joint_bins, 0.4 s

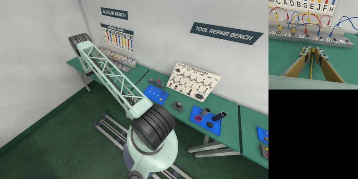R joints 14 75 75 -86 60 -33, 907 -521 828, -2 -89 -46, -100 2 0, 20. Torso joints 224. Base. Camera 23 147 1648, 36 -52 -78, -82 -57 0

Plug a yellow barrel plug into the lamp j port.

128 127 129 128 128 128 0 128 128 128 128
